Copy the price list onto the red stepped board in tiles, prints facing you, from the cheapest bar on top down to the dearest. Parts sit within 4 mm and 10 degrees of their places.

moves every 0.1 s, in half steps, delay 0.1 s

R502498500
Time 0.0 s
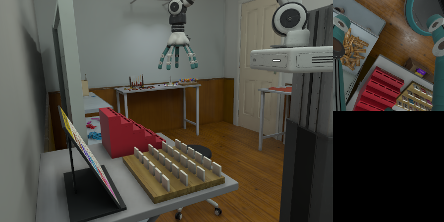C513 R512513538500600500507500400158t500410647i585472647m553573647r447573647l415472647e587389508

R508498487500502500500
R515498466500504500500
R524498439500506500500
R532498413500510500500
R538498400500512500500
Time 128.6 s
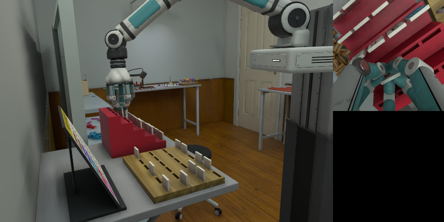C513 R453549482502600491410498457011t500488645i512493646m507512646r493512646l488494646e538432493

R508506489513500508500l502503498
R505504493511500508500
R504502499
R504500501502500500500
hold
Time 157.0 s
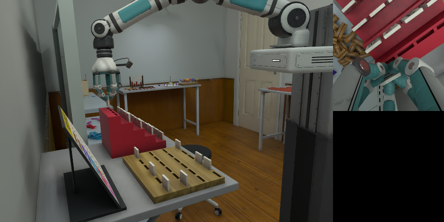C513 R439539486503599489410498457012t500488645i512494646m508513646r492513646l488494645e534440495

R499508508
R499506510
R501508508
R504508503506500503500
R507508495511500506500
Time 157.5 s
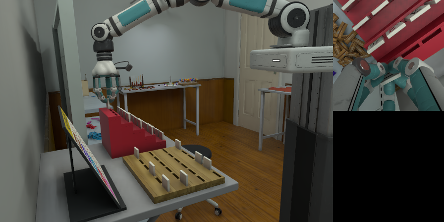C513 R439542487502599490410498457012t500488645i512494646m508513646r493513646l488494645e533443496

R507506491513500506500
R507504493511500506500
R504500497
hold
hold
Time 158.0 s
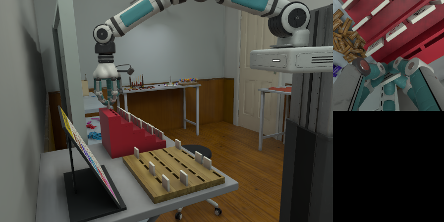C513 R439543486498600498410498457012t500488645i512494646m508513646r493513646l488494645e534439492

hold
hold
R504500501502500500500
hold
hold
hold
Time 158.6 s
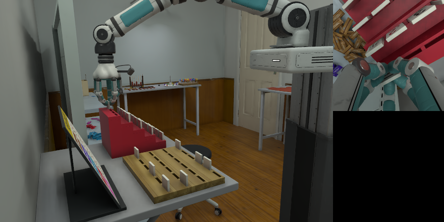C513 R440544486498600500410498457012t500488645i512494646m508513646r493513646l488494645e534439492

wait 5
R504500503
R506500503t500497501i501502500m501499500r499499500l498501500
Rt500492501i506500500m504503500r496503500l494500501
Rt500490502i509499501m505505501r494505501l491499502
R504498503t500493501i509499501m505505501r494505501l491499502
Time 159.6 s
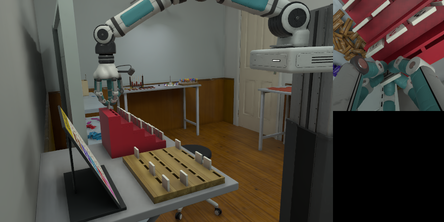C513 R440544486498600499410498457021t500481646i517494646m510515646r490515646l483494646e534439492

R504494503
R502484502i502500500r499502500l498500500
R502474500
R504460497
R512454485
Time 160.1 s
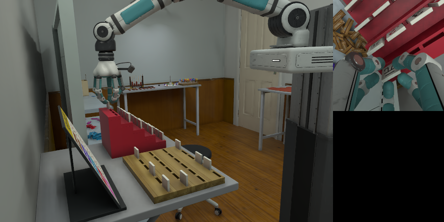C513 R440540486498600499410498457029t500478647i522493647m513519647r487519646l478493647e535438492

R528470457
R546496429
R552514414
R552520412
R554524414
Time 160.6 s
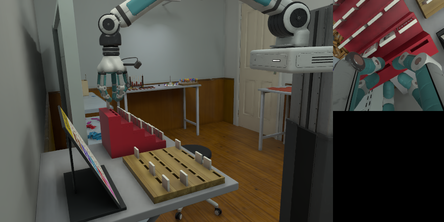C513 R450538469498600500410498457029t500478647i522493647m513519647r487519646l478493647e540429486

R554524416
R552526416498500498500
R552524414
R552524414
R552524414500500500500
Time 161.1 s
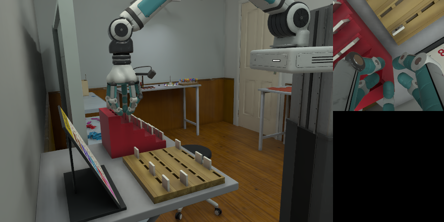C513 R463545446499600499410499457029t500478647i522493647m513519647r487519646l478493647e544426475

R554524416
R554524416
R552524414
R552524414
R552524416
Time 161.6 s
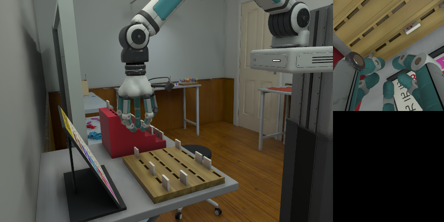C513 R477552422499600500410499457029t500478647i522493647m513519647r487519646l478493647e549427462

R554524416
R552524414
R552526416500500498500
R549530422
R544538429
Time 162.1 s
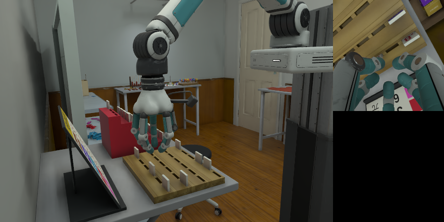C513 R491560399500600501410500457029t500478647i522493647m513519647r487519646l478493647e553432449

R531542450
R520542470
R510532487
R506520499
R502508502
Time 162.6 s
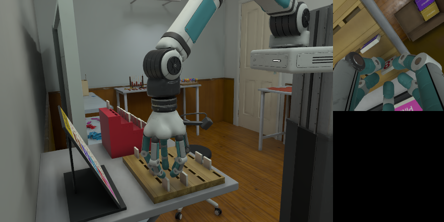C513 R496570388500600500410500457029t500478647i522493647m513519647r487519646l478493647e555442441

hold
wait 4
R501496504
hold
hold
hold
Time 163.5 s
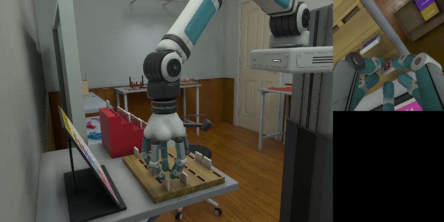C513 R496571388500600500410500457029t500478647i522493647m513519647r487519646l478493647e554442441

R502504502
R502512502
R502518502
R502518502t500502500i498500500m499498500r501499500l502500500
R502514502t500505500i495501500m497495500r503496500l506502500
R500508502t500509500i492502500m495492500r505493500l509503500
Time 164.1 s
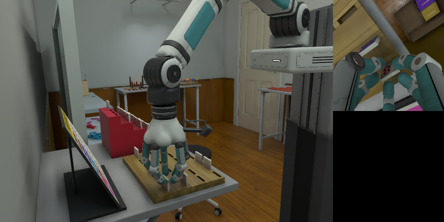C513 R496575388500600500410500457029t500478647i521493647m513518647r487518646l478493647e554445441

Rt500505500i495502500m496495500r506492500l506502500
Rt500505500i495502500m496495499r503496500l506502499
Rt500501499i498502498m498497498r501498498l503502498
Rt500504498i493503496m495493496r503495496l507503496
Rt500506496i490505493m493490493r506491493l511505493
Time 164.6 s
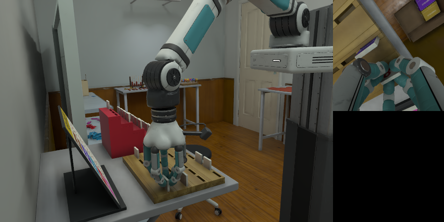C513 R496576388500600500410500457015t500487647i515494647m509513648r491513647l486494647e553446440

R502496500t500507496i489505493m492488492r507489493l512505493
R504486503t500503498i494504496m495492495r504493496l507504496
R504474503t500499501i499503500m499496498r500497499l502503499
R502456502
R499442508r501497499
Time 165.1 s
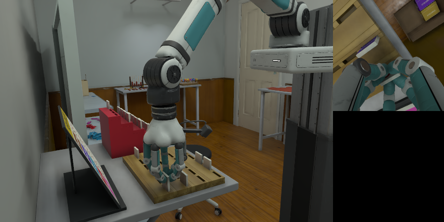C513 R496573388500600500410500457011t500488645i512494645m507512646r493512646l489494646e554443441

R488430529498500500500
R477430553t500501499
R464442574496500499500
R456456589496500497500
R453466595
